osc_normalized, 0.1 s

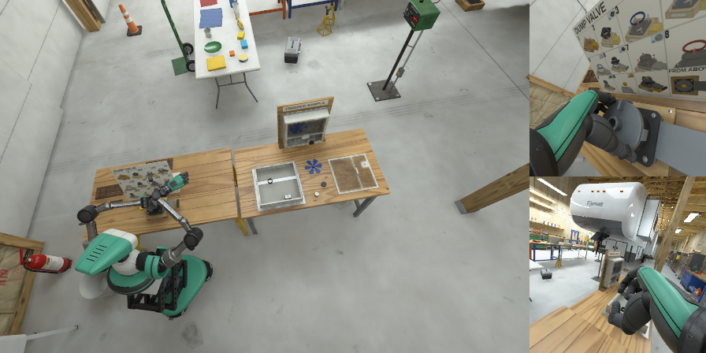R 598 -324 423, 66 -18 -73, 38 -76 53, 8, tips 18 31 106, 18 64 108, 6 44 74, -9 41 66, -21 39 60. L 490 29 136, -3 1 -100, -51 -86 1, 95, tips 15 11 124, 21 -99 126, 4 -99 126, -12 -95 122, -28 -96 106. Base. Camera -25 -989 1757, 44 10 -89, 10 -99 -7

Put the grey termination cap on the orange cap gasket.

[0.000, 0.000, 0.000, 0.000, 0.000, 0.000, 0.83, 0.000, 0.000, 0.000, 0.000, 0.000, 0.000, 0.000, 0.000, 0.000, 0.000, 0.000, 0.000, 0.000, 0.000, 0.000, 0.004, -0.002, -0.014, 0.000, 0.000, 0.000, -0.66, 0.000, 0.000, 0.000, 0.000, 0.000, 0.000, 0.000, 0.000, 0.000, 0.000, 0.000, 0.000, 0.000, 0.000, 0.000, 0.000, 0.000, 0.000]
